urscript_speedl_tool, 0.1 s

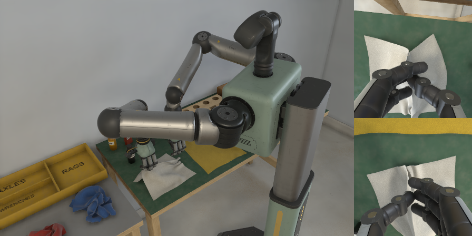R -61 984 1151, -1 100 -2, 59 -1 -81, 0, tips 0 -6 143, 23 2 146, 0 8 148, -23 2 146. L -195 985 1055, -1 100 0, -59 0 81, 0, tips 0 0 142, 23 11 138, 0 -15 147, -23 -7 142. Base. Camera 1083, -3 57 82, 100 6 0

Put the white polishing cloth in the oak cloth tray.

speedl(in_tool([0.000, 0.000, 0.000, 0.00, 0.00, 0.00]), a=5) # right
rq_move(255) # right
set_thumb([0.000, 0.012, 0.000]) # right
set_index([0.000, 0.000, 0.000]) # right
set_middle([0.000, 0.000, 0.000]) # right
set_ring([0.000, 0.000, 0.000]) # right
speedl(in_tool([0.000, -0.001, 0.019, 0.00, 0.00, 0.00]), a=5) # left
rq_move(254) # left
set_thumb([0.000, 0.000, 0.000]) # left
set_index([0.000, 0.000, 0.000]) # left
set_middle([0.000, 0.000, 0.000]) # left
set_ring([0.000, 0.000, 0.000]) # left
set_base([0.000, 0.000, 0.00])
